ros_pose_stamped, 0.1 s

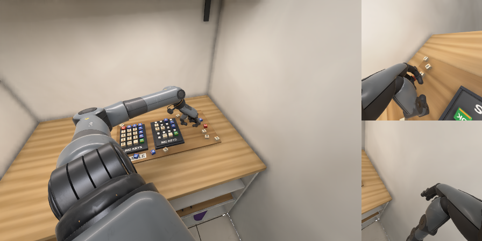R 449 -54 409, 0 0 -100, 100 -1 0, 96, tips 17 -13 122, 29 106 123, 6 107 125, -18 107 121. L 512 466 60, -2 1 -100, -74 67 2, 14, tips 17 -25 107, 26 -68 109, 6 -44 75, -13 -40 67. Base. Head 50 42. Camera 104 64 607, 48 57 -67, 76 -65 0
right_pose: {position: {x: 0.4491, y: -0.0542, z: 0.4086}, orientation: {x: -0.711, y: -0.703, z: -0.002, w: 0.001}}
right_gripper: {position: 0.0960}
right_thumb: {thumb_x: 0.0169, thumb_y: -0.0127, thumb_z: 0.1219}
right_index: {index_x: 0.0291, index_y: 0.1060, index_z: 0.1235}
right_middle: {middle_x: 0.0056, middle_y: 0.1070, middle_z: 0.1246}
right_ring: {ring_x: -0.0180, ring_y: 0.1068, ring_z: 0.1211}
left_pose: {position: {x: 0.5116, y: 0.4655, z: 0.0599}, orientation: {x: 0.405, y: -0.914, z: -0.008, w: 0.005}}
left_gripper: {position: 0.0143}
left_thumb: {thumb_x: 0.0168, thumb_y: -0.0249, thumb_z: 0.1074}
left_index: {index_x: 0.0259, index_y: -0.0678, index_z: 0.1086}
left_middle: {middle_x: 0.0056, middle_y: -0.0436, middle_z: 0.0750}
left_ring: {ring_x: -0.0131, ring_y: -0.0402, ring_z: 0.0668}
base: {forward: 0.0000, left: 0.0000, turn_left: 0.000}
head: {pan: 0.868, tilt: 0.730}

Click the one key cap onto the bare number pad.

right_pose: {position: {x: 0.4495, y: -0.0543, z: 0.4082}, orientation: {x: -0.711, y: -0.703, z: -0.002, w: 0.002}}
left_pose: {position: {x: 0.5505, y: 0.4340, z: 0.0550}, orientation: {x: 0.562, y: -0.827, z: -0.005, w: 0.001}}
left_gripper: {position: 0.0146}
left_thumb: {thumb_x: 0.0169, thumb_y: -0.0247, thumb_z: 0.1080}
left_index: {index_x: 0.0255, index_y: -0.0679, index_z: 0.1086}
left_middle: {middle_x: 0.0056, middle_y: -0.0435, middle_z: 0.0742}
left_ring: {ring_x: -0.0133, ring_y: -0.0402, ring_z: 0.0662}
base: {forward: -0.0001, left: 0.0000, turn_left: 0.000}
